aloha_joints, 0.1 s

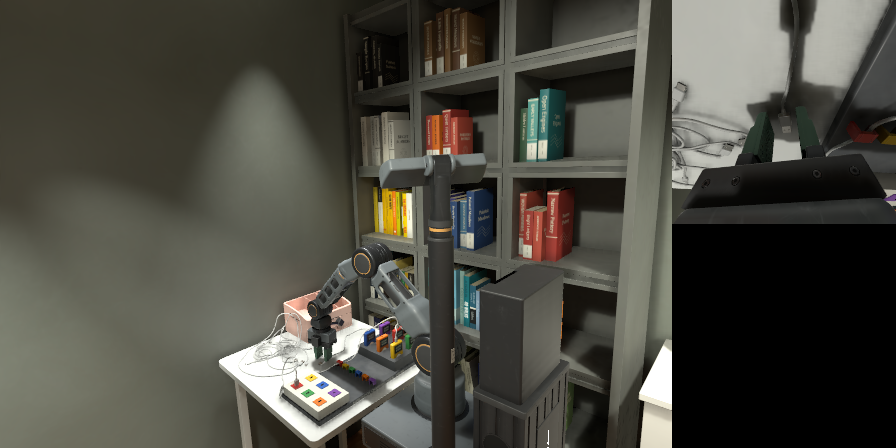R joints -3 39 97 0 43 77, 542 25 28, 0 0 -100, -96 -28 0, 30. Torso joints 401. Base. Camera -495 832 762, 74 -65 -18, -67 -74 -6
[-0.052, 0.680, 1.702, 0.002, 0.759, 1.339, 0.32, 0.401, 0.000, 0.000, 0.000]

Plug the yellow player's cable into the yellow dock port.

[-0.051, 0.714, 1.697, 0.002, 0.728, 1.331, 0.32, 0.401, 0.000, 0.000, 0.000]
